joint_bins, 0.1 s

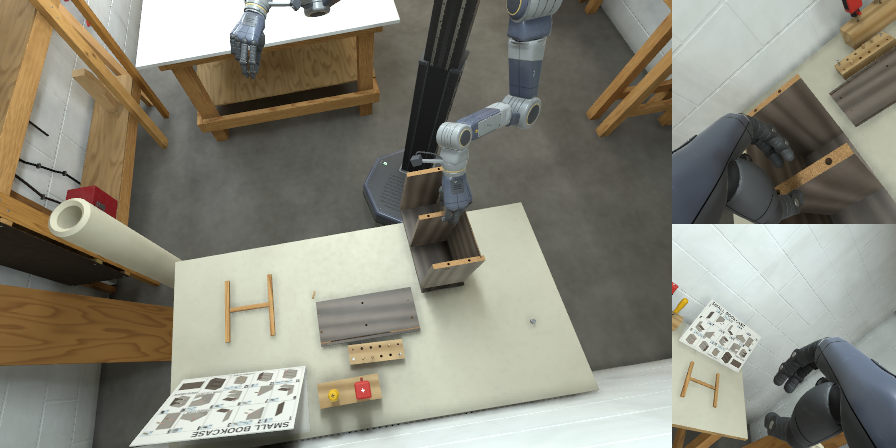R joints -83 -54 124 112 79 -64 -24, 458 -411 1333, 52 0 -85, 82 27 50, 30, tips 15 24 124, 23 69 125, 6 69 126, -10 40 66, -21 39 59. L joints 38 27 -62 95 -8 -89 59, 515 212 1068, 0 0 -100, -82 -58 0, 32, tips 15 -23 124, 24 -70 126, 7 -70 125, -10 -40 66, -22 -40 59. Torso joints 822. Base. Camera 1029 186 2031, -33 -24 -91, -43 90 -8

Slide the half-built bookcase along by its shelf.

128 128 128 128 128 128 128 80 128 128 128 128 128 128 128 128 128 128 128 128 128 128 128 129 124 127 123 124 135 129 86 128 128 128 128 128 128 128 128 128 128 128 128 128 128 128 128 128 128 128
